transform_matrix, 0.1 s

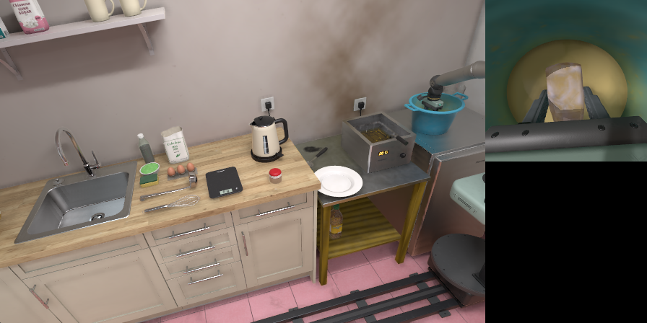R 551 22 922, 0 0 -100, 100 0 0, 53. Base. Camera -813 1353 1876, 81 -10 -57, -21 -97 -13
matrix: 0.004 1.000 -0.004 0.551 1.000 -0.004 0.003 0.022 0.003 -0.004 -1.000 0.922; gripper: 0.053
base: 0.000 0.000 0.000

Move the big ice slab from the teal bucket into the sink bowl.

matrix: 0.003 1.000 -0.003 0.550 1.000 -0.003 0.003 0.022 0.003 -0.003 -1.000 0.933; gripper: 0.043
